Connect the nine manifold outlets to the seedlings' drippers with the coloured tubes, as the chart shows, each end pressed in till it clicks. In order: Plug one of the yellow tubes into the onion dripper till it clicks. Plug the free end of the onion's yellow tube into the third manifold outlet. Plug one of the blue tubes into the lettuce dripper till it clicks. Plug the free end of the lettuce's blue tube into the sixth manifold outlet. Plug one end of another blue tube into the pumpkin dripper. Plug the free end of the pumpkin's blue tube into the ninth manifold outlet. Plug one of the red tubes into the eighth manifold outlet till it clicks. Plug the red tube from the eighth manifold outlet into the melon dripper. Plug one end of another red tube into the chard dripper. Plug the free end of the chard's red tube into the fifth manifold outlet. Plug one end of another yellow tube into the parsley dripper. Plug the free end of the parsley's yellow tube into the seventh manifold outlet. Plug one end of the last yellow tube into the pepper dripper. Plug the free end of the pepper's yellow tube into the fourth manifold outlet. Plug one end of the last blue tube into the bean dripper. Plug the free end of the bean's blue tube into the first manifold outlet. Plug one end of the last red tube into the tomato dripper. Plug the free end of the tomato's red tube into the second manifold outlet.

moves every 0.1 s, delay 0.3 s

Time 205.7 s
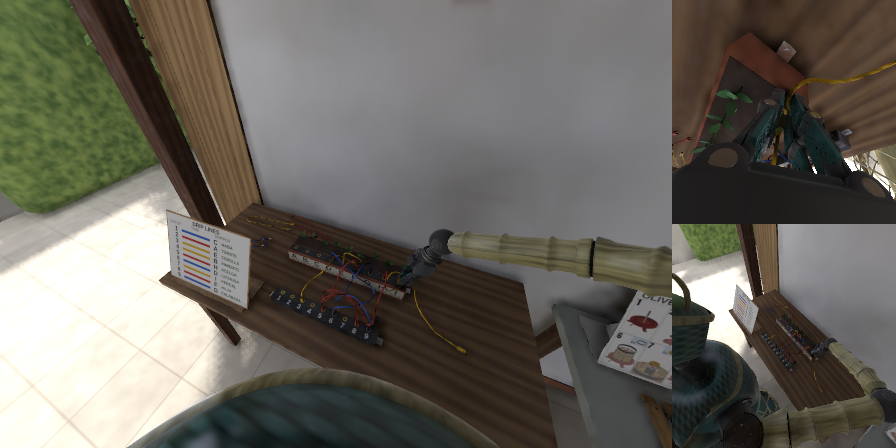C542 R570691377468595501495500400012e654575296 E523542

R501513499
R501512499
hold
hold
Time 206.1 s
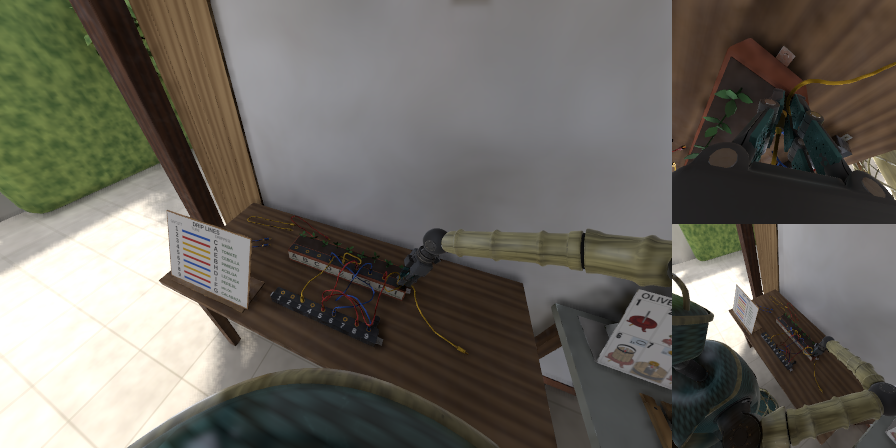C542 R570691378476597501496500400012e650571300 E523542

hold
R500503499
R500499499
R500498499
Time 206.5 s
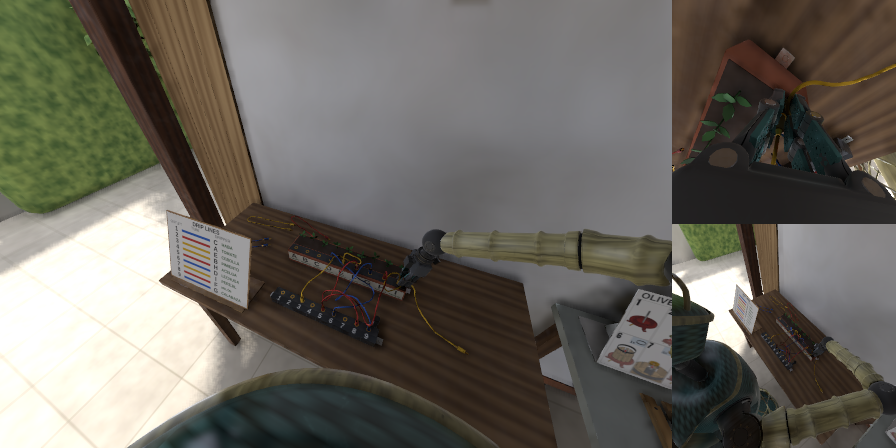C542 R570692378476597501496500400012e650571301 E523542

hold
hold
R500498499500500500512
hold
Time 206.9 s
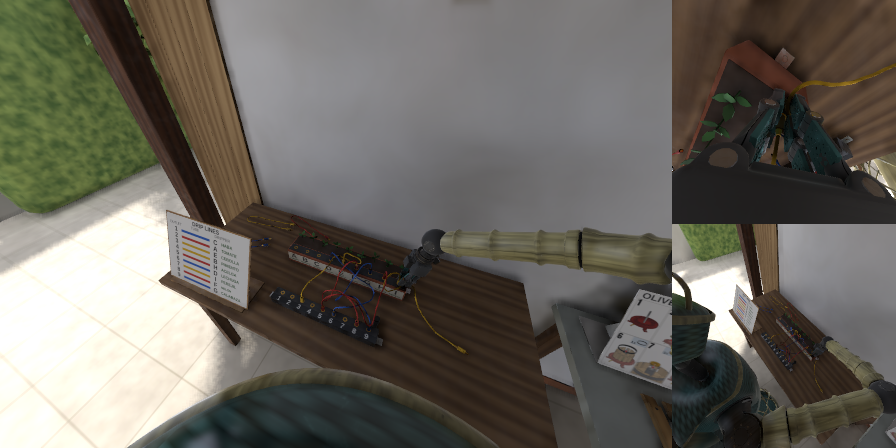C542 R570692377477597501495500400012e649570300 E523542

hold
R500500500
R500499500
R501495500
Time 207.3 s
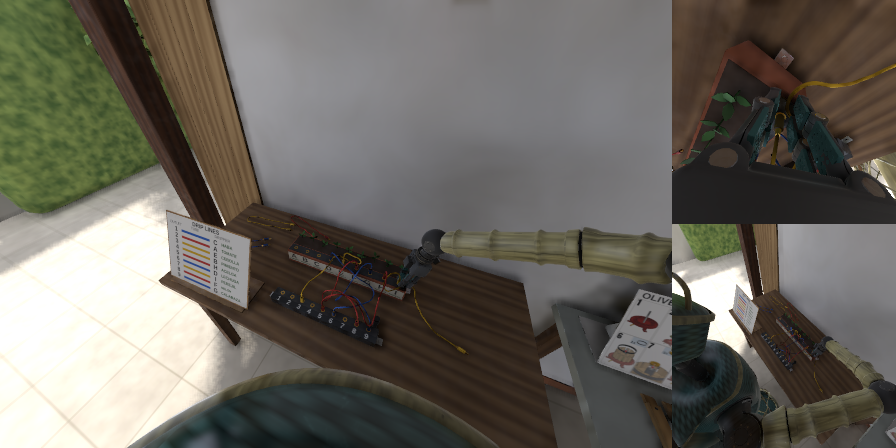C542 R570692377477597501495500400024e649570300 E523542

R504487500
R506478500e507490491
R507470499e508486489
R508466499e508483488
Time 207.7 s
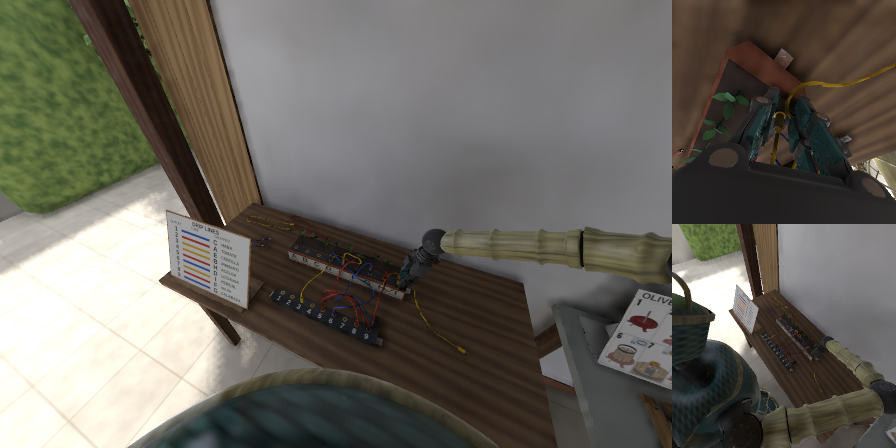C542 R570691377477597501495500400024e650569300 E523542

R509464499e508481487
R510462499e507480487
R512467494499501496536e504476489
R515478486499504490500e498470493
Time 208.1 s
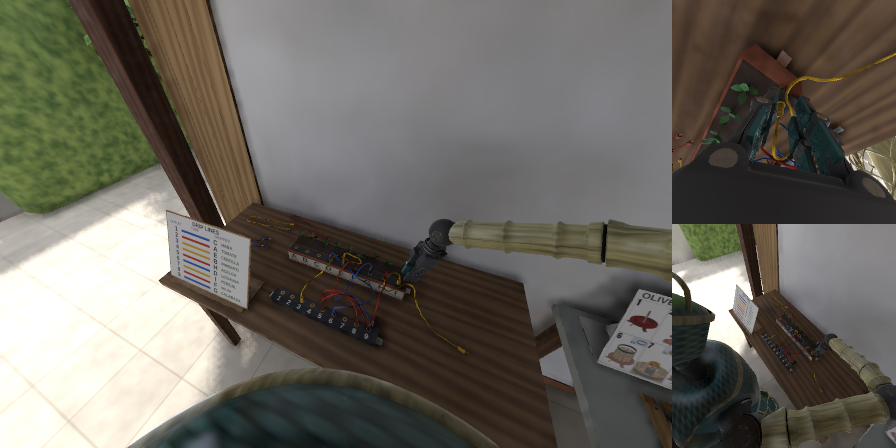C542 R573679377477597501495500400024e653563296 E523542

R517495475498507482494e489466502
R519512466496509475500e477464514
R521521459495511471500e468469524
R523523456493512469500e462477531
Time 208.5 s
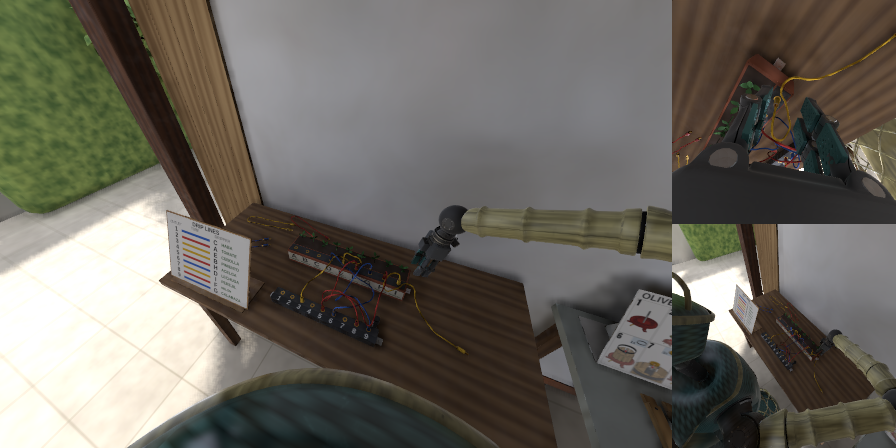C542 R579665374484599501493500400052e655552290 E523542

R524522456492512468500e458486536
R523523456490512469510e455497540
R522523458490511470510e455508541
R520524461489511472500e457518540
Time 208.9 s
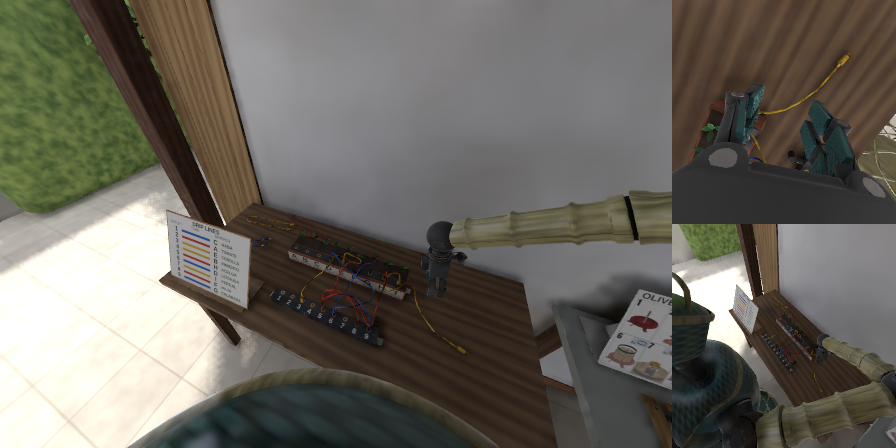C542 R589672357523597494477500403060e644539298 E523542

R517525467489510474500e460529538
R513526474489509478500e464537534
R510528479490508481500e468540529
R508529483490507483500e471542525
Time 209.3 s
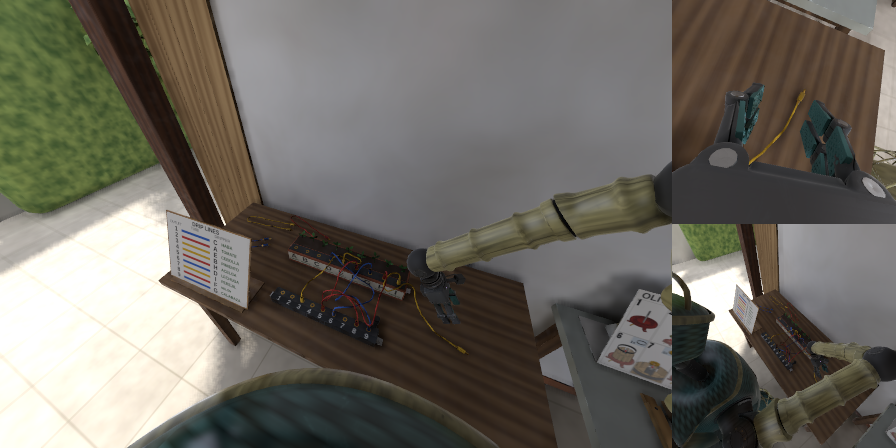C542 R599681339559577475461500408060e626541314 E523542

R506527486491506485500e476544520
R505525488492506487500e481543515
R504520490494504489500
R503513494496503493500
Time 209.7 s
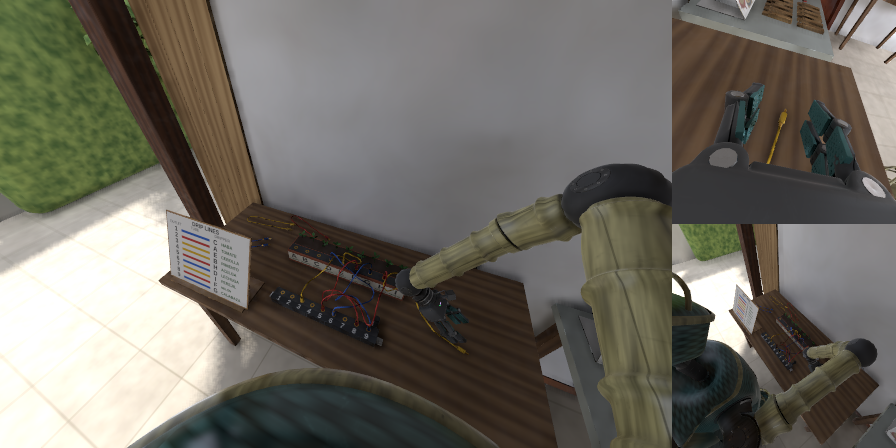C542 R604693330574552457450500414060e613557326 E523542

R501507497498502496500
R501503498499500499500
hold
R500499500500500500500
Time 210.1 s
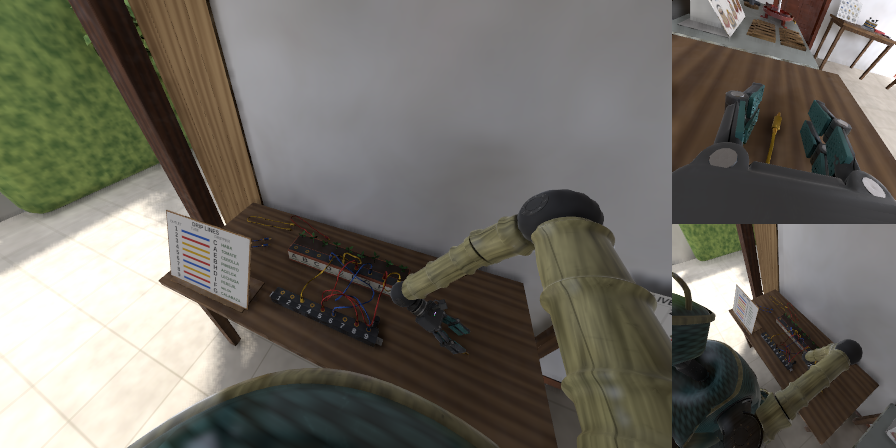C542 R606701326577535447444500417060e606572331 E523542

hold
hold
R506505496502503502470
R511509493503505504500
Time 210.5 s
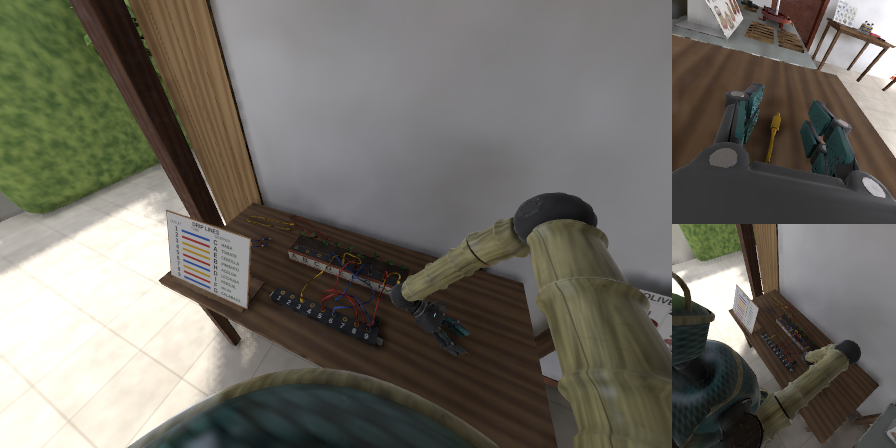C542 R606702325578534447443500418060e606573331 E523542

R510513494502504503500e518507494
R505514498501502502500
R501512500
R499507501
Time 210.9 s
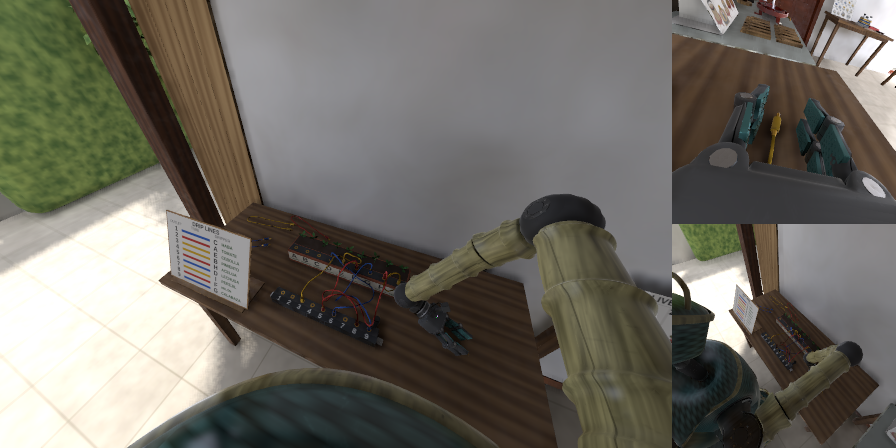C542 R609704324574537445440500420037e609573330 E523542

R499504500
hold
hold
R500502499
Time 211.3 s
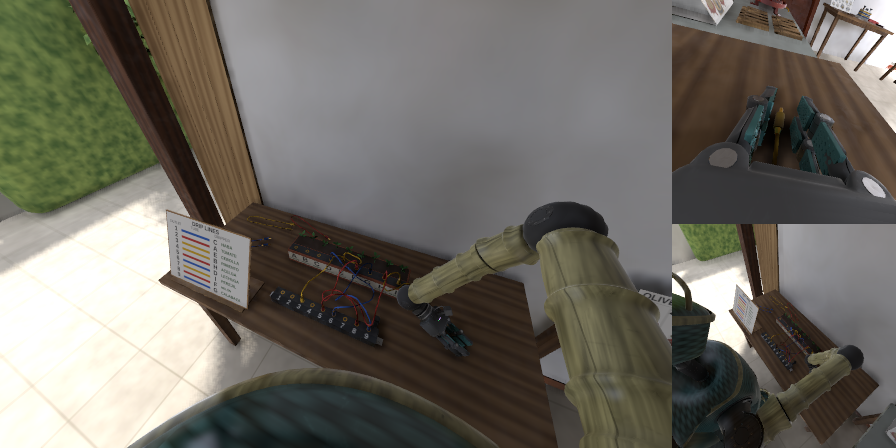C542 R610708323573539443439500421030e611577329 E523542

R500501499500500501490
R500501499500500501490
R500501499501500500490
R500501499500500500479
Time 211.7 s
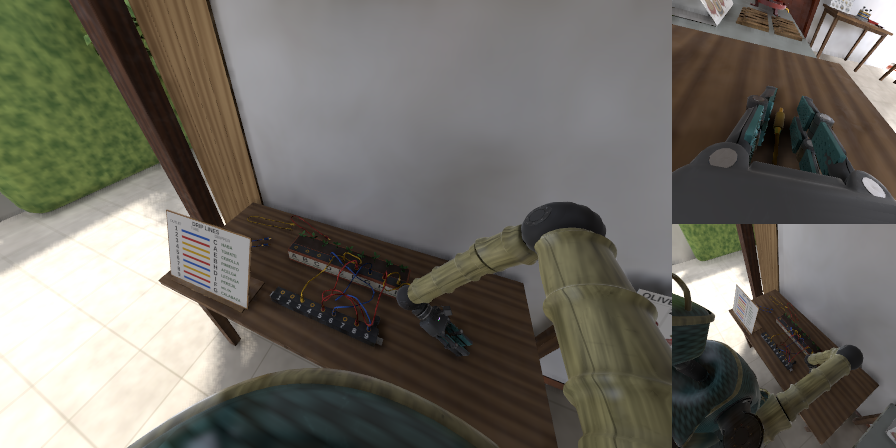C542 R610708323573538443439500421030e611577329 E523542

hold
hold
R501500500
R500497500
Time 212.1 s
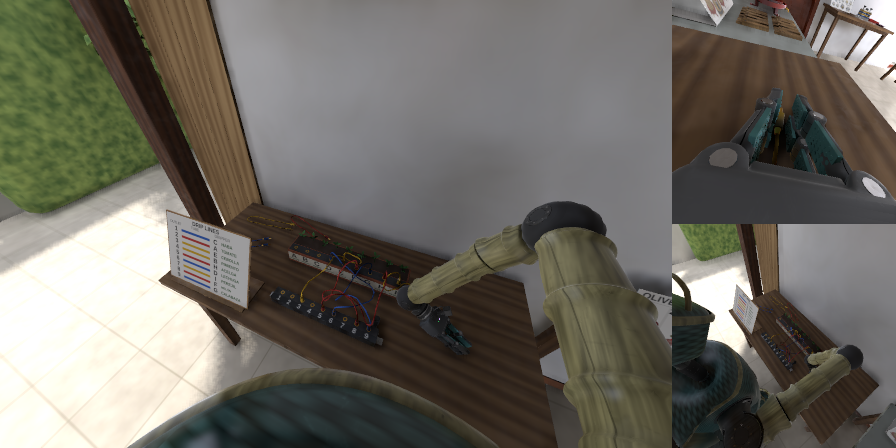C542 R610708323573539444439500421012e611577329 E523542

R500493500
R499484500501500501500
R496475500502500502500e508477495
R493466501502500503500e511467492
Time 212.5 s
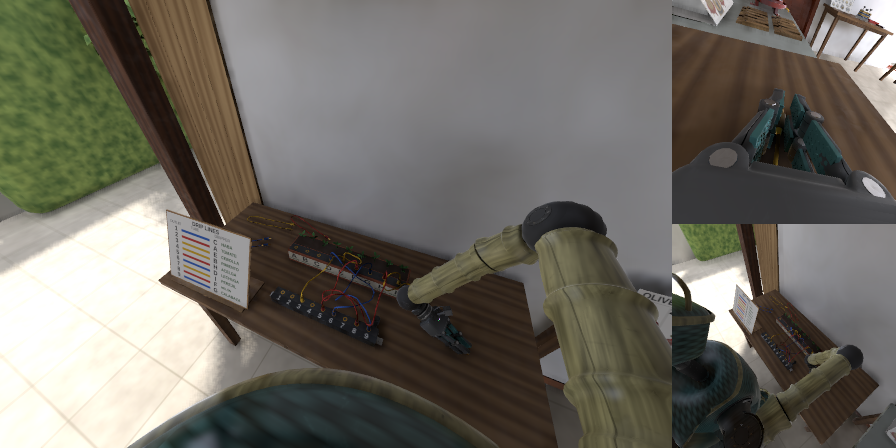C542 R610708323573539444439500421012e611576329 E523542

R491458501503500504500e510459490
R489451502504501505500e511450486
R486446502505501507500e514447481
R485444502505501507500e515447477
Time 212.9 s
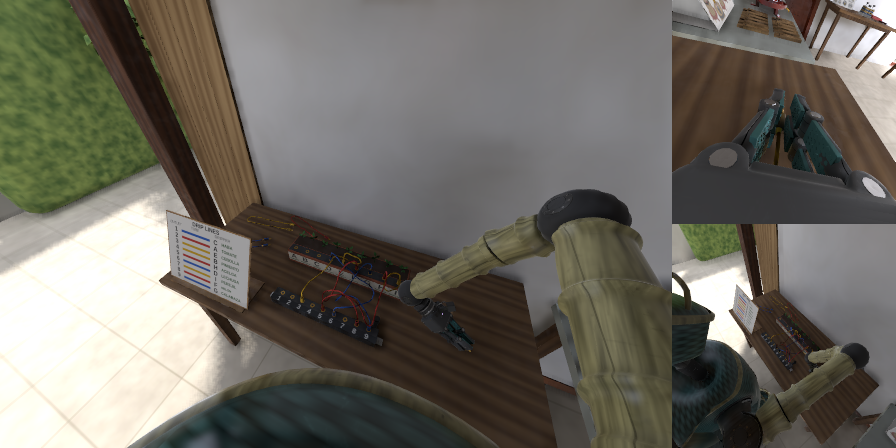C542 R608698323572542445439500421012e613567327 E523542

R486444502505501507500e515449474
R486445502505502508500e517451470
R485444502507504509500e519453465
R486445501509507511500e526456457
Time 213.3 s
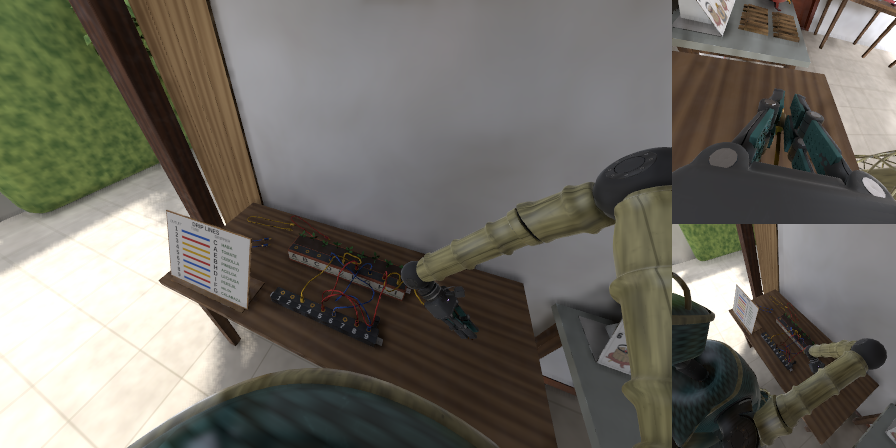C542 R603676324567553449439501421012e619544319 E523542

R485447501511510514500e532461450
R480455501514513515500e532471451
R472465503515515515500e528481457
R462477506516516515500e520489469
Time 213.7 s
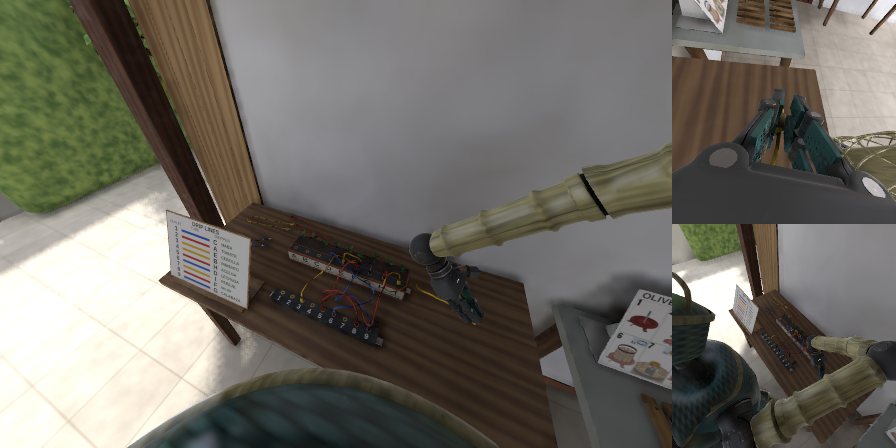C542 R596651325556568453435501424012e628523304 E523542

R453485508517516514500e513494480
R447491509517516512500e506496490
R444494509518517512500e500495495
R442495510518517511500e493492500
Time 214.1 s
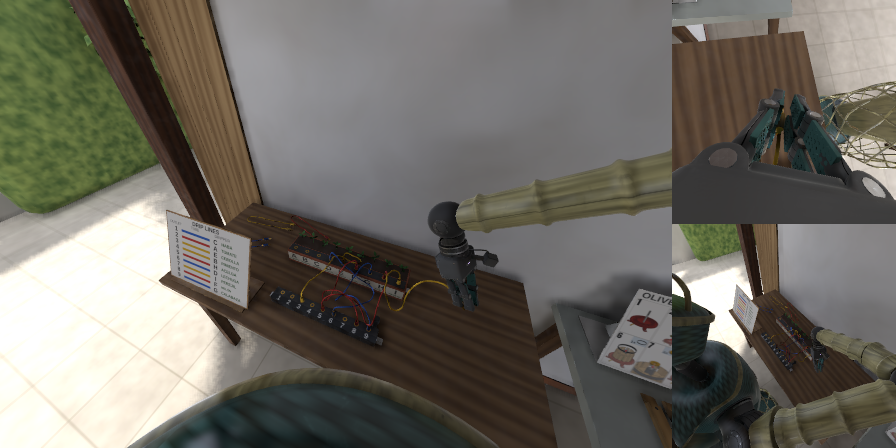C542 R584636327530587462421501439012e639513286 E523542

R442496510518517509500e485488506
R444503508517517507500e476486513
R446510506517516506500e467485519
R451520503515516505500e458486525
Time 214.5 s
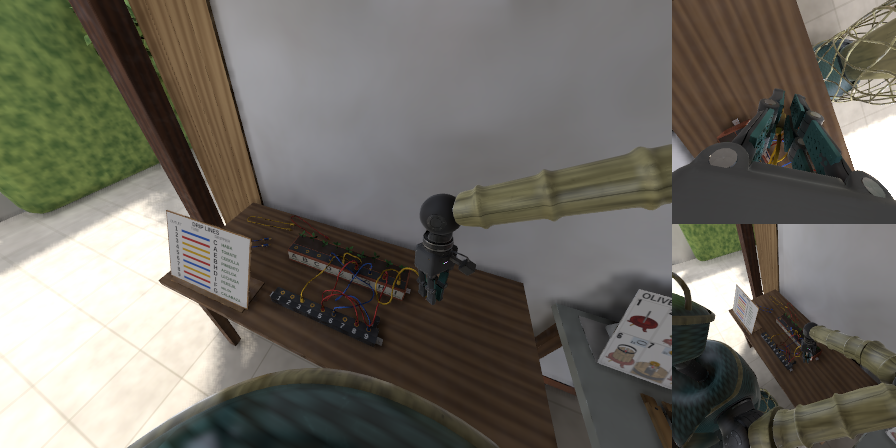C542 R561633330509598482408501460012e638509284 E523542

R457528500514515504500e450488530
R461534498512514503500e448498536
R462537497512514502500e463522543
R463541496511514500500e468541549
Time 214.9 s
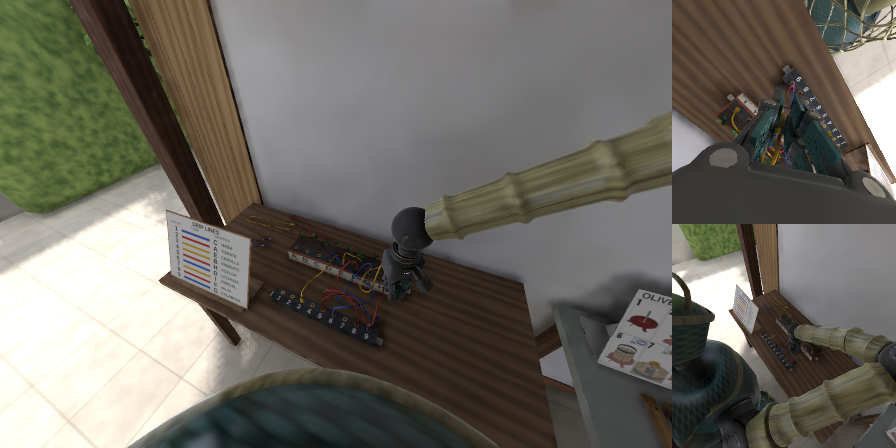C542 R538637333500600505401501483012e623503293 E523542

R464543497511515500500e460546551
R463544498511515500500e452548549
R462545498511515499500e449554547
R468548501510516498500
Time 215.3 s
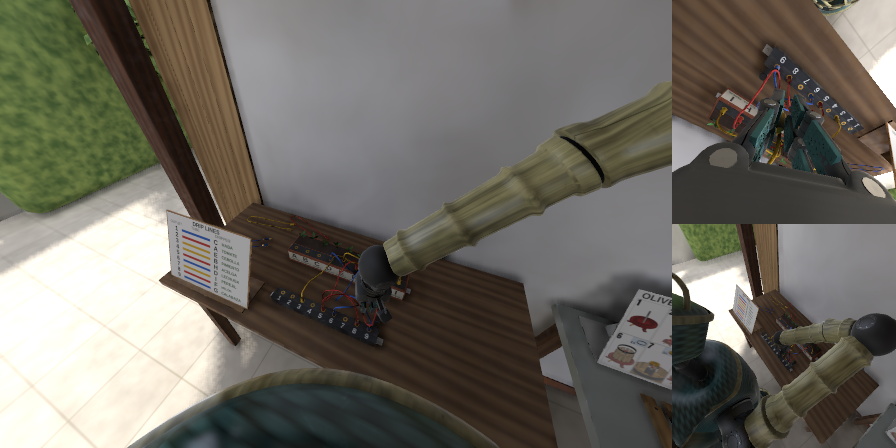C542 R523652332502598522400501504012e605510310 E523542

R476550505508515498500
R488543511505511499500
R498533517501508501500
R505521520498505502500
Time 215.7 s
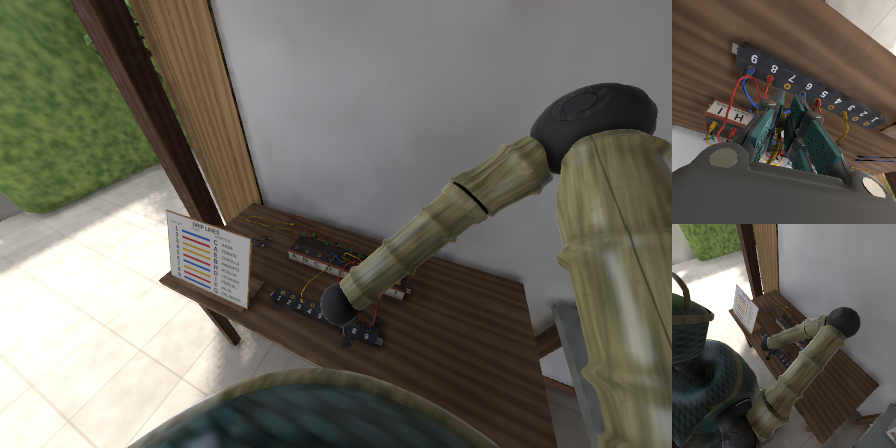C542 R508672331511593535404501527012e584532330 E523542

R509512521497502502500
R508505518497500501500
R505501512498500501500
R502499506
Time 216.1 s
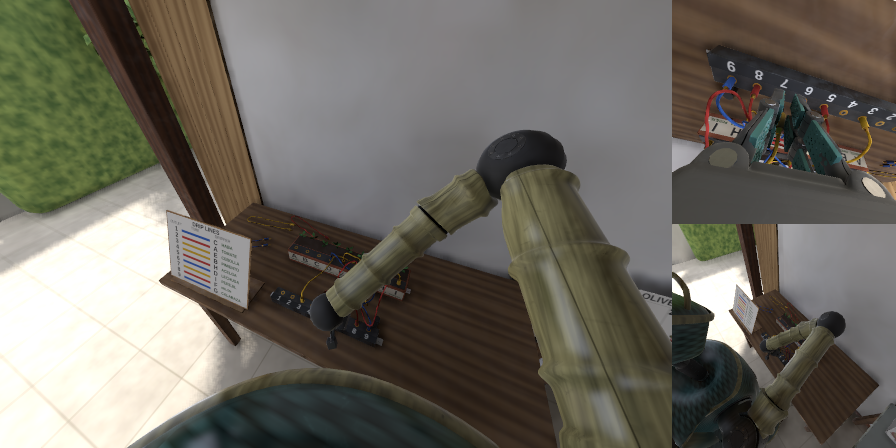C542 R506687338515592536408500540012e578546336 E523542

hold
hold
hold
R499508497501500499500
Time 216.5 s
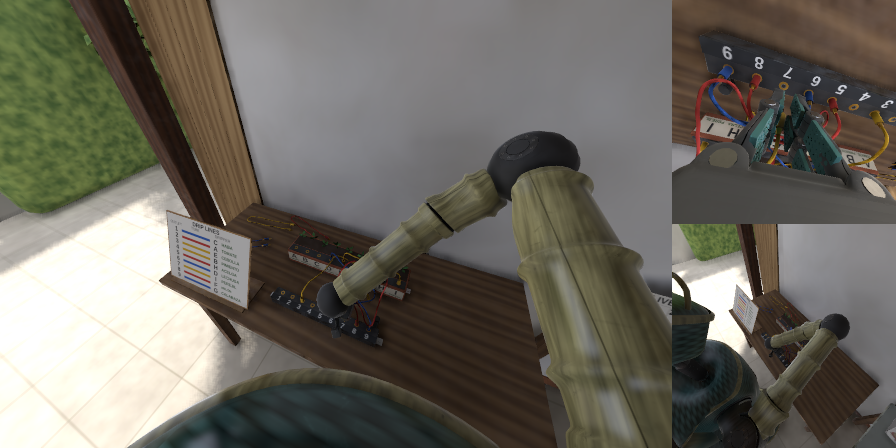C542 R508688344514593533408500540012e582546335 E523542

R499516494
R499521493502500499500
R499521495
R499517497
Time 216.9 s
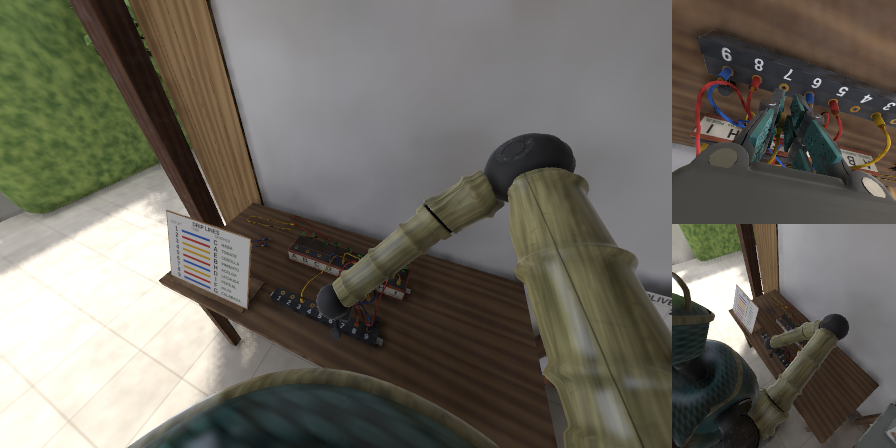C542 R508690343515593533408500540012e581547335 E523542

R499513498
R500509499
R500506500
hold
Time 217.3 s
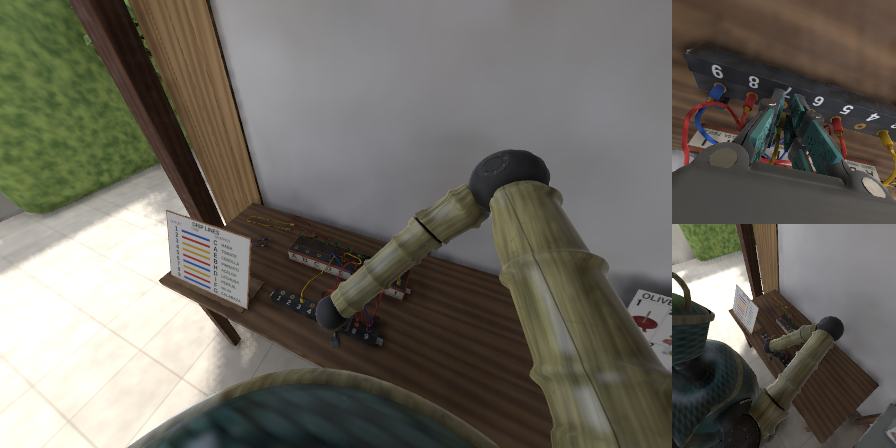C542 R508698341515592535408500540012e578555338 E523542

hold
hold
R500503500499500501500
R500505500497500502500
R500506500493500503500
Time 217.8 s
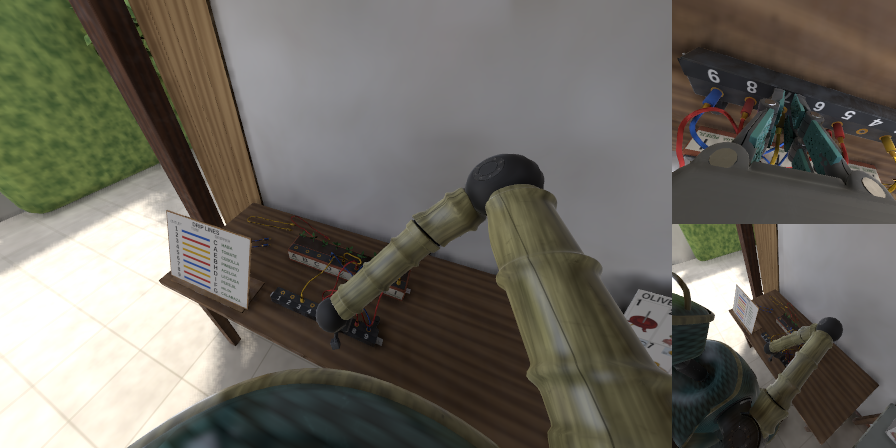C542 R508700341516592535408500540012e577557338 E523542

R499506500490500504500
R499508500492499503500
R499510500496499502500
R499509500
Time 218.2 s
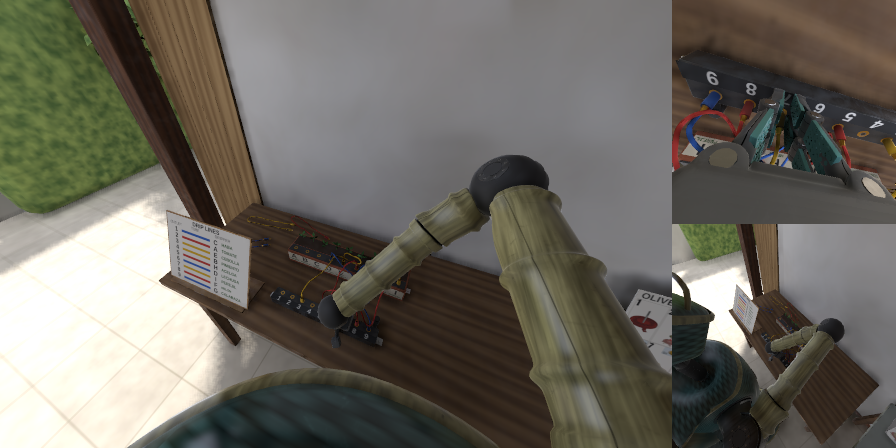C542 R508701341513595530408500540012e579557338 E523542

hold
hold
R499503500
R499499500
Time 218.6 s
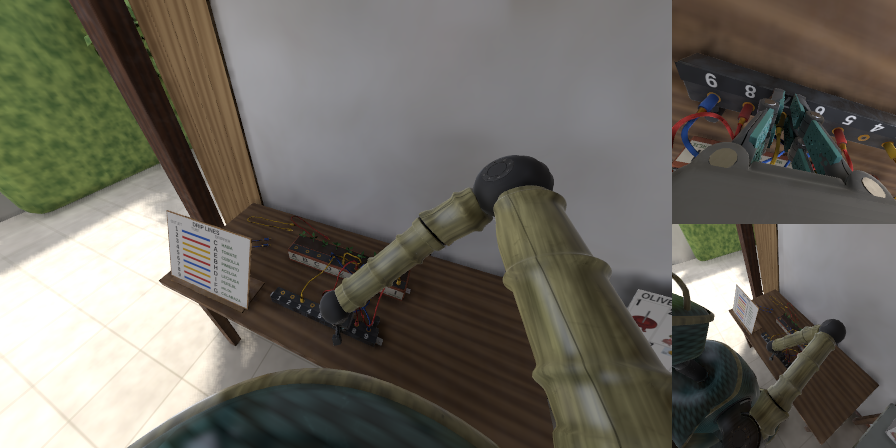C542 R508702342512596526408501540012e581557338 E523542

R499498500
hold
hold
R499499500500500501512
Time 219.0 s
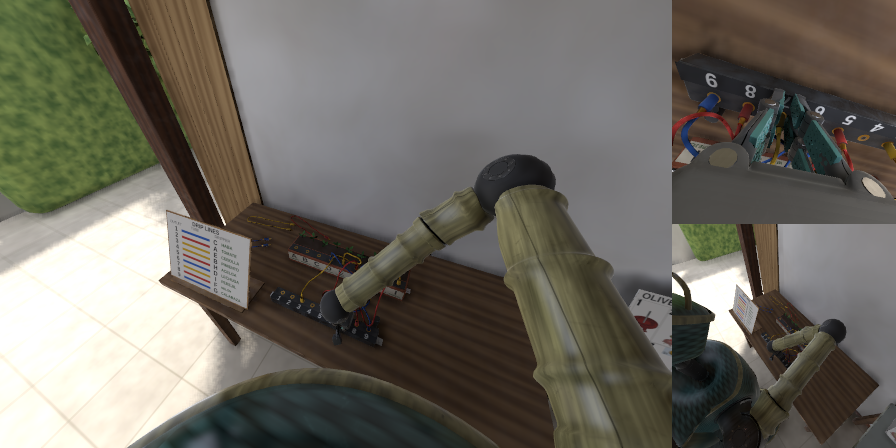C542 R508702341511596525408501540012e581557337 E523542

hold
hold
hold
R500498499e502502499
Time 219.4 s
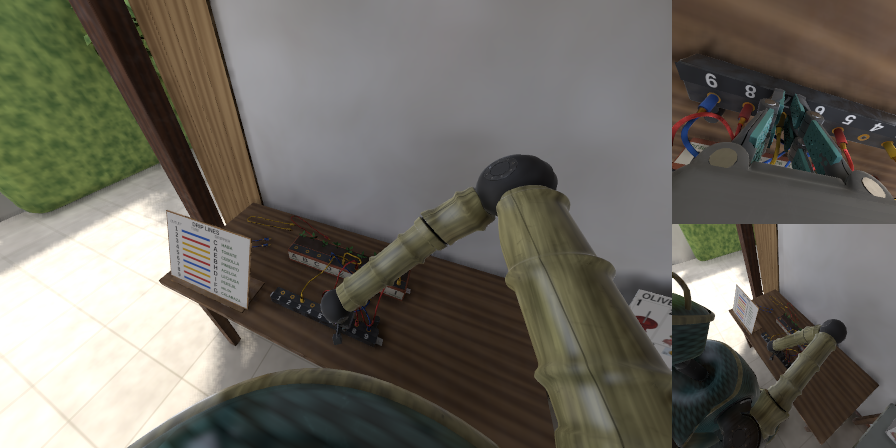C542 R508702341511596524408500540015e582557337 E523542

R500497499
R499492498
R498486496
R497479494
